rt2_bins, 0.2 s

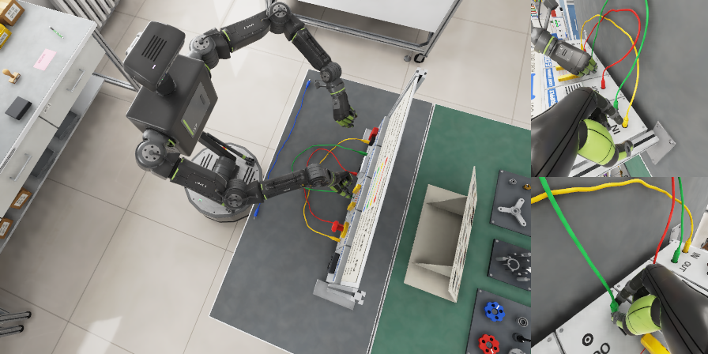R 716 -38 76, 77 -32 -55, -1 86 -51, 0, tips 11 37 124, 17 57 126, 7 45 63, -11 43 56, -22 42 51. L 643 261 116, 77 11 -63, 0 99 17, 16, tips 15 -25 124, 15 -68 125, 7 -44 74, -10 -40 66, -21 -39 60. Base. Camera 605 -412 1290, -17 26 -95, 93 36 -7

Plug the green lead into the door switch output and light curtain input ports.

0 131 128 128 128 125 128 255 128 128 128 128 128 128 128 128 128 128 128 128 128 128 128 128 128 128 128 128 128 213 128 128 128 128 128 128 128 128 128 128 128 128 128 128 128 128 128 128
